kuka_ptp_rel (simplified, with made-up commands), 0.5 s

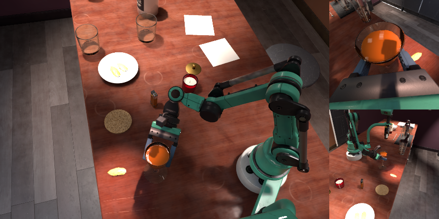R joints -5 27 144 58 96 86, 274 176 127, -19 83 -53, 97 22 0, 53. Camera 162 415 810, 22 -48 -85, -86 -50 6

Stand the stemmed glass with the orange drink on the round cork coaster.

PTP_REL {A1 5.97, A2 9.30, A3 -9.27, A4 -0.16, A5 -0.28, A6 0.24}
GRIP(49.2)
